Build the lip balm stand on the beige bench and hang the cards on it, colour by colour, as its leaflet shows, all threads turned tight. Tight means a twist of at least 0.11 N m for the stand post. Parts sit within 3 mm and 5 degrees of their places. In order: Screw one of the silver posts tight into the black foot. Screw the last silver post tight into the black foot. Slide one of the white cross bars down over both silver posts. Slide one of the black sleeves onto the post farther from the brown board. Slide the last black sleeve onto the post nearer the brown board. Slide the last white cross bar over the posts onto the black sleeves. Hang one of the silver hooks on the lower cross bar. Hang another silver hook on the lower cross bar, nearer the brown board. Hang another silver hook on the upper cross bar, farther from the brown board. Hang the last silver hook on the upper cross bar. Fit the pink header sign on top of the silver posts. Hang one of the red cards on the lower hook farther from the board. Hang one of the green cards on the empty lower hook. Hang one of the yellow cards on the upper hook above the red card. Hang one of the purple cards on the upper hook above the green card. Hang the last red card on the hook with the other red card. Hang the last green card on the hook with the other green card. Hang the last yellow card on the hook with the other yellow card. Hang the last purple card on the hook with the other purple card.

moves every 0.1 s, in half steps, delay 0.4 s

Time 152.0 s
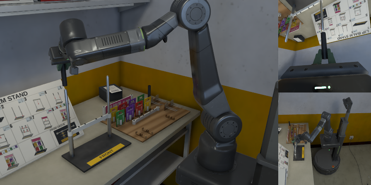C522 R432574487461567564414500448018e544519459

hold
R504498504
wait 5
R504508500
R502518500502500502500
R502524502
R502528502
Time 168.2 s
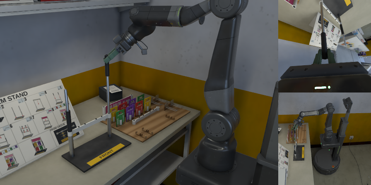C522 R468579527426567491513500401018e577512472

R500594500
R502598500
R502598500
R502594500
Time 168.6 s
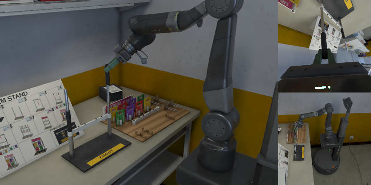C522 R468591527426567491513500401018e574512474

R502578498
R502560498
R502540498
R502526500
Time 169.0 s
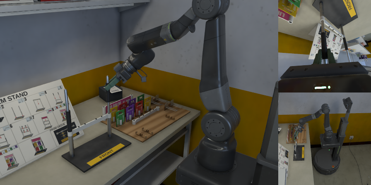C522 R468613527426567491513500401018e565514481

R502512500
hold
hold
R502502498500500500514
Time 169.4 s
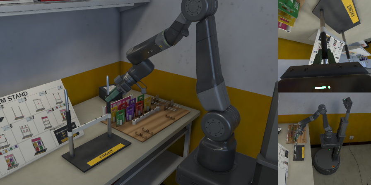C522 R468625527426567491513500401018e557516487

hold
hold
R500500500
hold
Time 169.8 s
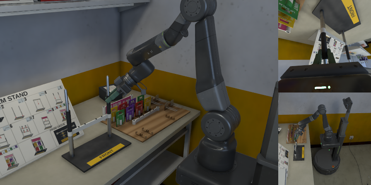C522 R468626527426567491513500401018e556517488

hold
hold
hold
R512488500
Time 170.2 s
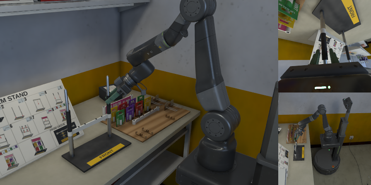C522 R468626527426567491513500401032e556517488

R524478503500500500485
R544464505498504500500
R556454510496508498500
R555460518492516494500
R547474526486526492500
R537488529484532491500
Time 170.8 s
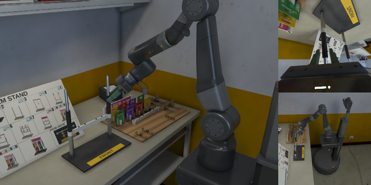C522 R470624527426567491512500401032e559516487

R531498529484534489500
R527504531484534489500
R523508531484534491500
R521512531486534492500
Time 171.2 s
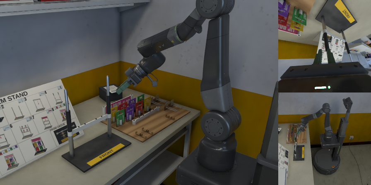C522 R481616531428569495500493400017e569513480

R523514531486534490500
R523516531486534492500
R521518531486534492500
R521518531486534492500
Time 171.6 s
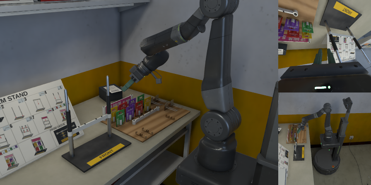C522 R488616538433574505473482405017e571513479

R521518529486534492500
R521520529486534492500
R519520529486534492500
R521520531486534490500
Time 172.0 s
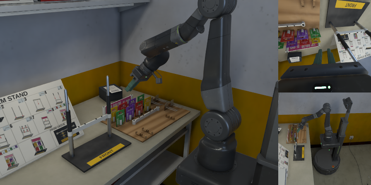C522 R492620545440579513449475418017e570513480

R521520531486534490500
R521520529486534492500
R521522529486534492500
R521524529486534492500
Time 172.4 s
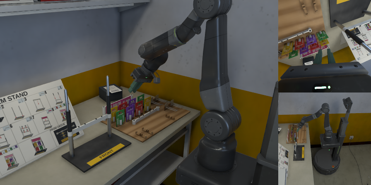C522 R497624552450585518428471437017e567514483

R523524529486534492500
R523522531486534492500
R523524529486534492500
R523526529488534492500
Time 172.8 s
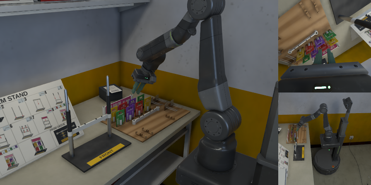C522 R501629559461590520413471461017e562515488

R523526529488534492500
R525528529486534492500
R525528531486534492500
R525528531486534490500
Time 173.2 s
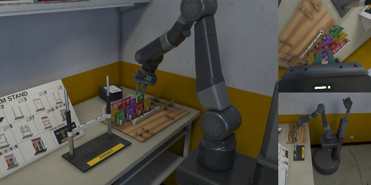C522 R506635566472594519404474488017e557518494

R525530529488534490500
R525532529488534492500
R525532531488534492500
R527532531488534492500
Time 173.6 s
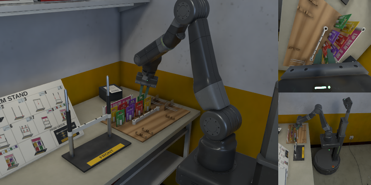C522 R511641573483597514403480516017e553522503

R525532529488532492500
R521526525490528494500
R517520519492520494500
R512512508496512496500
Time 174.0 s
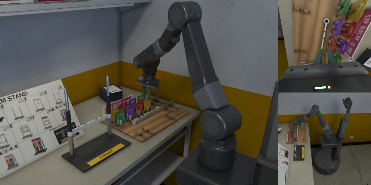C522 R516648580493599508410490543017e548527512

R504504502
R502500500500502500500
hold
hold
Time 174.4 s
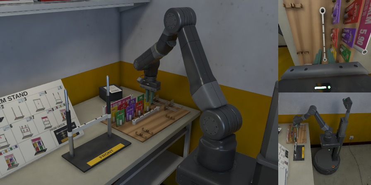C522 R521655586500600501421499561017e546533521

hold
hold
R500498496
R498496496
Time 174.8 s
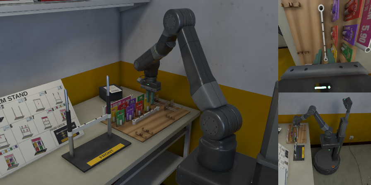C522 R522656586500600500422500563017e546534522

hold
R500498496
hold
hold
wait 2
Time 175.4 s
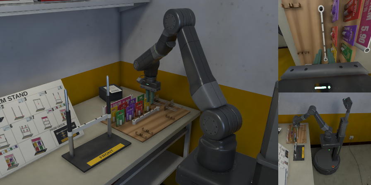C522 R521655586500600500422500563017e546534522

hold
R502510498
R502522498
R502538500
R502548500
R500552498
R500548498
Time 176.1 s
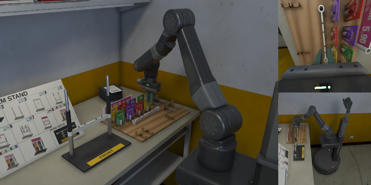C522 R521657586500600500422500563017e545534522

R500538498
R502526498
R502512498
hold
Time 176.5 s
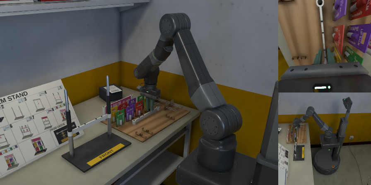C522 R521668586500600500422500563017e542539527

hold
R500498498502502500483
hold
R500498498500500500500
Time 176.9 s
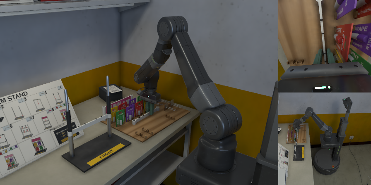C522 R522673586500600500422500563017e540542530

hold
hold
hold
R500486498
R500468496
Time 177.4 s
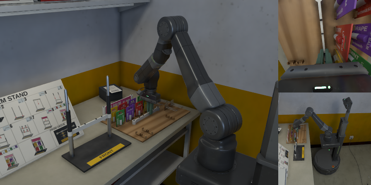C522 R522673586500600500423500564005e540542530

R496444488
R491426476
R481418455
R474418437
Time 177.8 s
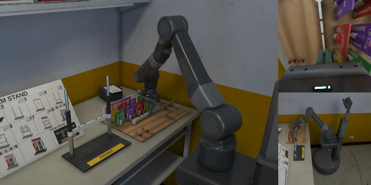C522 R522671586500600500423500564005e541542529

R470422429500500498500
R468426427
R464426427
R462426429
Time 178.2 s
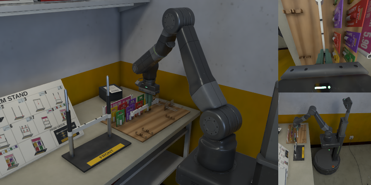C522 R519655579500600501423500564005e544533520

R460428429
R458428429500502500500
R456428431
R456428433
